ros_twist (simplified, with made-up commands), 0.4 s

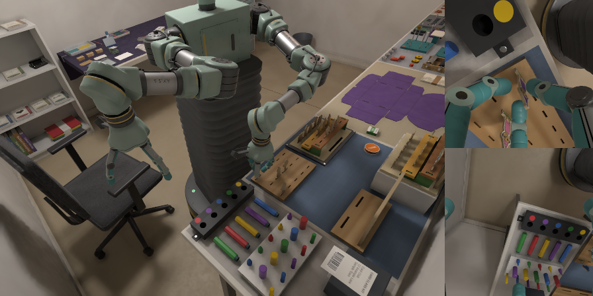R 429 -456 307, 0 0 -100, 0 100 0, 142, tips 0 -82 147, 71 41 147, -71 41 147. L 450 -91 63, -5 -1 -100, -97 -23 5, 20, tips 0 18 147, 16 -9 147, -16 -9 146. Base. Camera 947 -486 781, -65 34 -68, 53 84 -9

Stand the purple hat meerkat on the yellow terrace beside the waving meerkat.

right_twist: {linear: {x: 0.000, y: 0.000, z: 0.000}, angular: {x: 0.00, y: 0.00, z: 0.00}}
right_gripper: {position: 0.142}
right_thumb: {thumb_x: 0.000, thumb_y: 0.000, thumb_z: 0.000}
right_index: {index_x: 0.000, index_y: 0.000, index_z: 0.000}
right_middle: {middle_x: 0.000, middle_y: 0.000, middle_z: 0.000}
left_twist: {linear: {x: -0.002, y: 0.005, z: 0.001}, angular: {x: 0.00, y: 0.00, z: 0.00}}
left_gripper: {position: 0.019}
left_thumb: {thumb_x: 0.000, thumb_y: 0.000, thumb_z: 0.000}
left_index: {index_x: 0.000, index_y: 0.000, index_z: 0.000}
left_middle: {middle_x: 0.000, middle_y: 0.000, middle_z: 0.000}
cmd_vel: {linear: {x: 0.000, y: 0.000}, angular: {z: 0.000}}
